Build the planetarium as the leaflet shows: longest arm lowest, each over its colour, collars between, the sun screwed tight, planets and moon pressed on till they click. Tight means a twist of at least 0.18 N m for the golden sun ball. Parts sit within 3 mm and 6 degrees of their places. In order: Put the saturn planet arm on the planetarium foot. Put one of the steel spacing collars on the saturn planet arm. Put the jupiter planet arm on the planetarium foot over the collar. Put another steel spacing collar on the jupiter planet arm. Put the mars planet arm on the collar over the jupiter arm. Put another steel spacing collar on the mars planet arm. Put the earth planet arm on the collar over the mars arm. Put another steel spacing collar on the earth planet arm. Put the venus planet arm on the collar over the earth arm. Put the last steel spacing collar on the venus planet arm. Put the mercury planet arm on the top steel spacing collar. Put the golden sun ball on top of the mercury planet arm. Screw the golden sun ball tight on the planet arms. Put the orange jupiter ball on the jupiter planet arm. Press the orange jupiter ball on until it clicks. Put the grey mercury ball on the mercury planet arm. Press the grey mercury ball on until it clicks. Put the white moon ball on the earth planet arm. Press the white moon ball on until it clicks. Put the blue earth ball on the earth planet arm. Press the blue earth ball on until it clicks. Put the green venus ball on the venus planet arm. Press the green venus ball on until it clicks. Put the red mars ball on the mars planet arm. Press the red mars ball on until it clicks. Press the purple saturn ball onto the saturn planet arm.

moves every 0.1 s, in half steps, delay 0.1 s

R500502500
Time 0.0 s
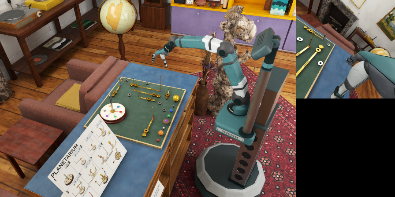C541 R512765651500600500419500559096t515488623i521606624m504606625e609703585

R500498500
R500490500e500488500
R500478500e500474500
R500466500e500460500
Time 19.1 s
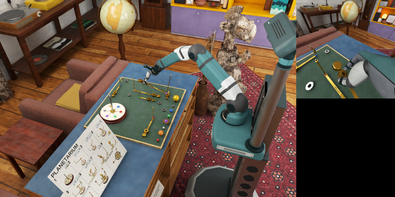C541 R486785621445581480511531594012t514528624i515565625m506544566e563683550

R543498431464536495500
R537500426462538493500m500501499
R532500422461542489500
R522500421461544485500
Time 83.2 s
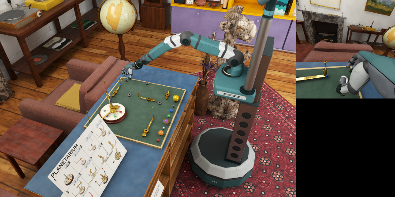C541 R445797652459585467437500578021t516522606i517571608m506544575e556705629

R500522500
R500542500
R500552500
R500546500t501505500i500495500
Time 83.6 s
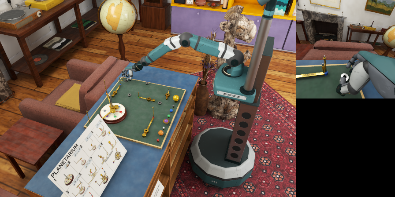C541 R444803652459585467437500578021t516522606i517571608m506544575e555710629

R502528500
R500512500
R502506500i500495500
R500506502t500502500i501495500
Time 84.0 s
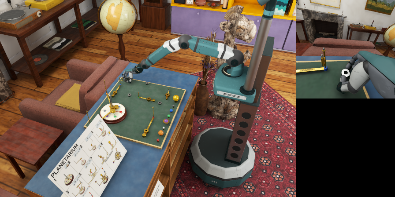C541 R445807652459585467437500578014t517526606i517567608m506544575e555712630

R500504502t500502500i501495500
Rt500499500i500499500
Rt500501499i500499499m500500499
Rt500503499i500497498m500500497
hold
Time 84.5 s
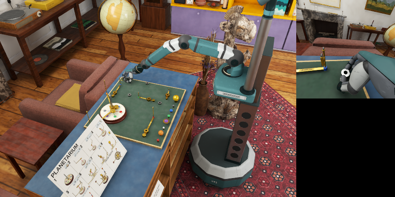C541 R445807652459585467437500578012t517526606i518564608m506544574e554713630

Rt500504499i501495499m500500497
R500494500m500500497
R500480500m500500497
R502458498m500500497
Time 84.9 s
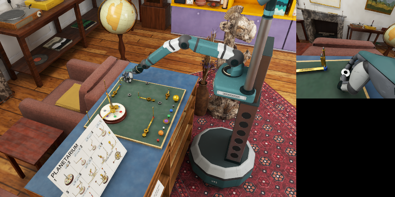C541 R445807652459585467437500578010t518528607i518563608m507544571e555712630

R504436494
R505424486i501495497m500500497
R506422478500498500500
R504428468500496500500
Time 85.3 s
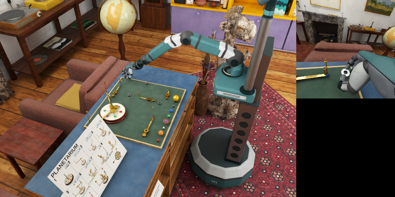C541 R446793650459585466437500578010t518529607i518564608m507544567e558700628

R501430460500494500500m500500497
R497434452500492498500
R494438445500492498500
R492442441500492500500m500501499
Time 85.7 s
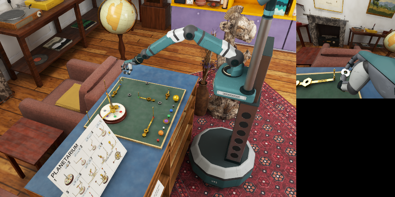C541 R446780643460585465434500575010t518529607i518564608m507544564e561692624

R490446437500490500500
R489450435500490500500
R487454433500490500500
R487458431500490500500
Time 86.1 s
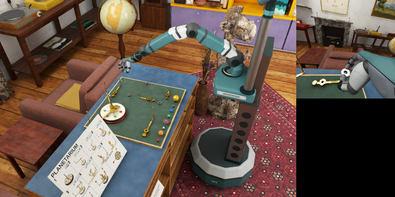C541 R444768631462585463429500571011t518529607i518564608m507545563e564686619

R485460427500488500500
R483464427500488500500
R483466425498488500500
R483470423498488500500
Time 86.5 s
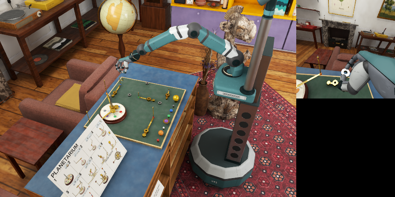C541 R441759617465585460424500565011t518529607i518564608m507545563e564684614

R483472423500488500500
R482478420500488500500
R482482420498488500500
R480486420498488500500
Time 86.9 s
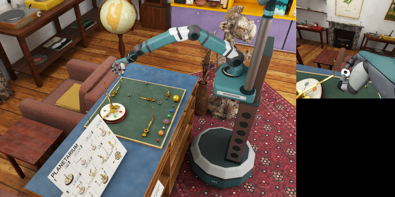C541 R437753599470585457418500558011t518529607i518564608m507545563e563686606

R480488418500488500500
R482494418500488500500
R482498418498488502500
R482506418498490502500
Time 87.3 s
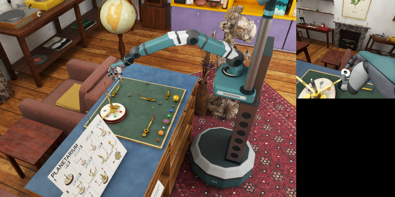C541 R433750582474585455414500551011t518529607i518564608m507545563e559692600

R484516421500490500500
R485526423500490500500
R487536429500490502500
R490538445500492502500
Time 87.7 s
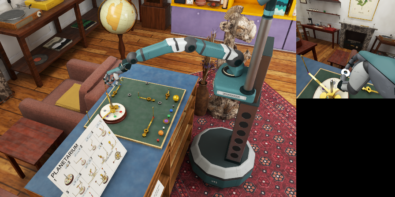C541 R430754566477585453410500544011t518529607i518564608m507545563e555703594

R495536464
R499526482498498500500
hold
hold
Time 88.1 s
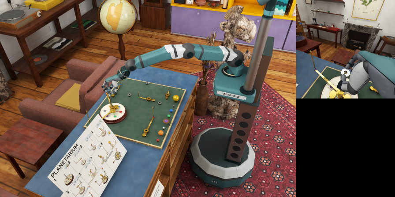C541 R429760560478585452409500542011t518529607i518564608m507545563e554707592

hold
R500510500
R502518500
R502524500500500500500
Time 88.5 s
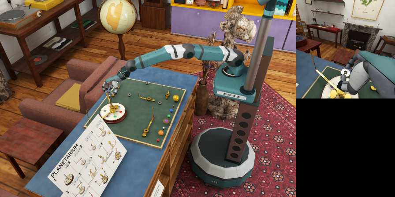C541 R429761560478585452409500542011t518529607i518564608m507545563e554708592

R500524500
R500526502
R500526502
R502532500
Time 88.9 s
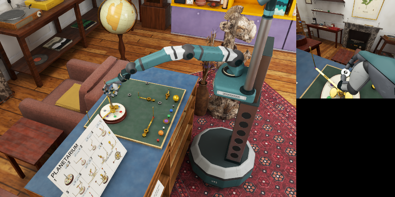C541 R429766560478585452409500542011t518529607i518564608m507545563e553709592

R500538500
R500552500
R500562500
R500568500
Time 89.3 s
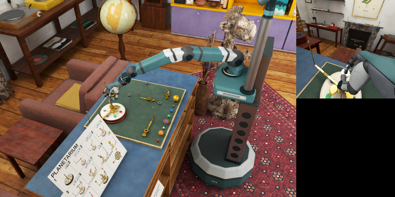C541 R429774560478585452409500542011t518529607i518564608m507545563e552714592

R500566500
R500558502
R500542502
R500524502
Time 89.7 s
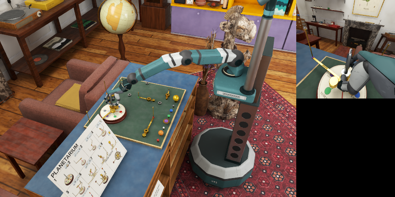C541 R429786560478585452409500542011t518529607i518564608m507545563e551719591

hold
R500502500
hold
Ri500496499
R500500500t500501500i500499500
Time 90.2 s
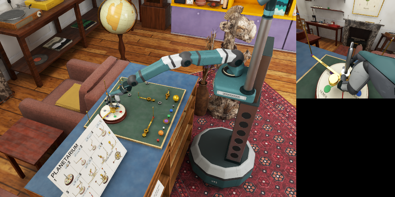C541 R429789560478585452409500542011t518529607i518564608m507545563e551721591

Rt500499500i500501500
Rt500496500i500503500
Rt500494500i500505500
Rt499493500i499507499m500499505
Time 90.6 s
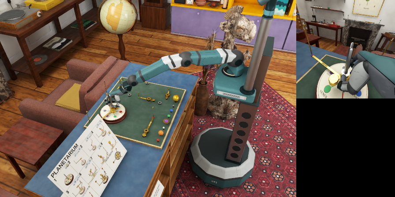C541 R429788560478585452409500542013t518527607i518565608m507545563e551721591

Rt499497500i499505499m500498507
Ri499502499m500498508
R500498500m500500506
R500486500m500501504
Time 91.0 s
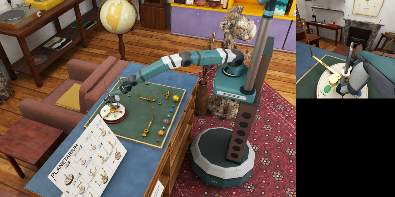C541 R429788560478585452409500542020t517522607i517571607m507542571e551721591

R502470502
R504458506m500500502
R503452508
R503456510
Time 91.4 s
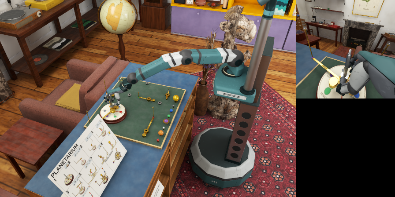C541 R429783560478585452409500542020t517522607i517571607m507544574e552717592

R503466510
R503484508500500498500
hold
R500502500500500500500
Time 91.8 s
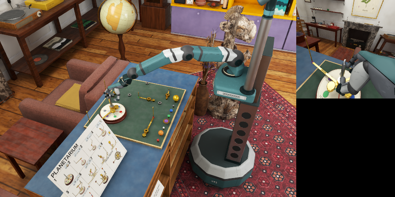C541 R430775562478585452409500542020t517522607i517571607m507543574e553711593

hold
R500500500
Ri500500501
Rt500499504i499503506
Rt501490513i498514515
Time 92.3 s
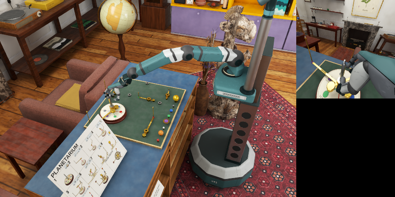C541 R430775562478585452409500542020t517522607i517571607m507543574e553711593

Rt500477517i498527516
Rt499470512i500529509
Rt498475504
Ri501508499
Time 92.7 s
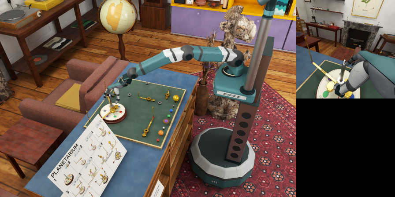C541 R430775562478585452409500542060t517497624i515601625m507543574e553711593

Rt499494499
Ri500501500
hold
R502500502t500510502i500495502
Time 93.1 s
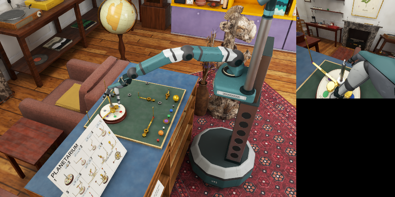C541 R430775562478585452409500542072t515488623i515606624m507543574e553711593

R509488513t500512502i500489502
R518470525502502500500t500514501i500489501
R535442539504502498500t500511500i500488500
R551424540506498496500t500509499i500490499
